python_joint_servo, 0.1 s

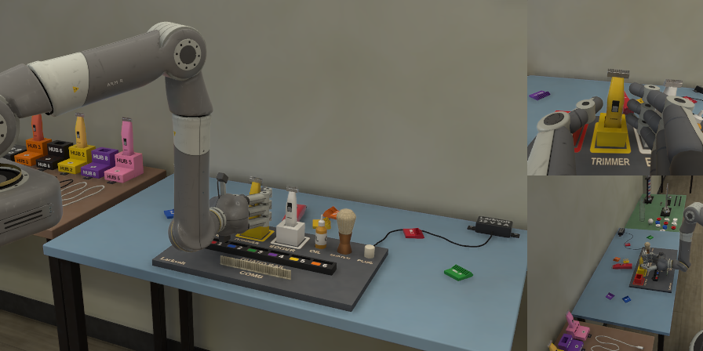R joints 15 72 1 110 6 -103 118, 727 -48 115, 98 19 -10, 19 -98 4, 41, tips 0 -33 175, 30 32 178, 0 31 178, -30 32 178. Torso joints 867. Base. Camera -470 -1024 732, 74 58 -33, 62 -79 0
arm.servo_j([0.270, 1.254, 0.022, 1.917, 0.110, -1.798, 2.057])
arm.gripper.move(0.041)
arm.move_thumb(0.000, -0.033, 0.175)
arm.move_index(0.030, 0.032, 0.178)
arm.move_middle(0.000, 0.031, 0.178)
arm.move_ring(-0.030, 0.032, 0.178)
torso.move(0.867)
base.move(0.000, 0.000, 0.000)

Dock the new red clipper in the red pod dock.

arm.servo_j([0.302, 1.222, 0.025, 1.997, 0.109, -1.855, 2.059])
arm.gripper.move(0.042)
arm.move_index(0.030, 0.031, 0.178)
arm.move_middle(0.000, 0.032, 0.178)
torso.move(0.868)
